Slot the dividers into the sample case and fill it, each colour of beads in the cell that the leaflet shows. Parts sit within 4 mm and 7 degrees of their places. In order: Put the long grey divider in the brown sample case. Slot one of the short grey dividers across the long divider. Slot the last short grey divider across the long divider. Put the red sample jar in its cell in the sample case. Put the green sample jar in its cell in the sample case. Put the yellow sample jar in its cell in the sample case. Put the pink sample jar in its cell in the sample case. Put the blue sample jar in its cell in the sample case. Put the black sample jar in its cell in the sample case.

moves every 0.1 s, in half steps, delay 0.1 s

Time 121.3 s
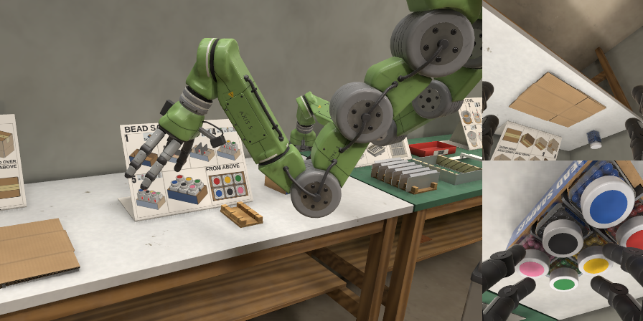C517 R563618650502592539400499507076t519456647i518548646m482539647r482461646e613565568 L462571461454589506473492404126t518574647i518426647m482426647r482574647e542573455

R492444462496500500500i500497500
R488442449
R485440439494502498500
R483438429494502498500
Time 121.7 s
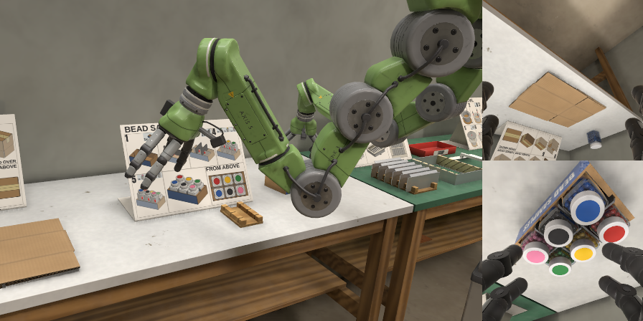C517 R561606642502593538400499507075t519454647i518546647m482545647r482455646e613565565 L462571461454589506473492404126t518574647i518426647m482426647r482574647e542573455

R481438427494500500500
R483446433494500500500
R484454443494500500500
R490466458494500498500
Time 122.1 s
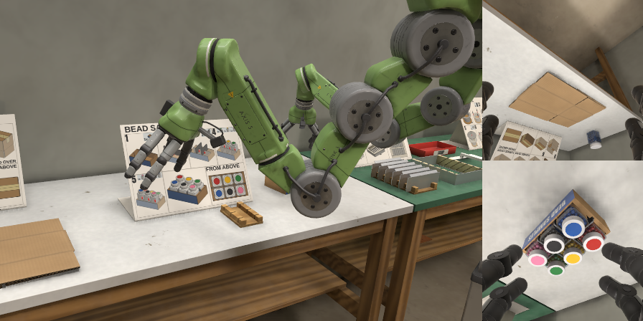C517 R557594628502594535400499507075t519454647i518545646m482545647r482455646e611564560 L462571461454589506473492404126t518574647i518426647m482426647r482574647e542573455

R493478472
R499490486
hold
hold
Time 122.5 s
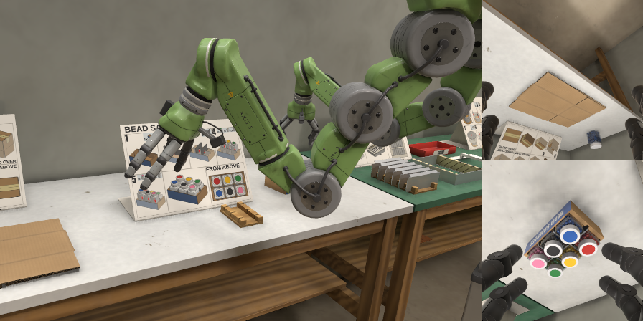C517 R555591623503594533400500507075t519454647i518545646m482545647r482455646e609563559 L462571461454589506473492404126t518574647i518426647m482426647r482574647e542573455

hold
hold
hold
hold
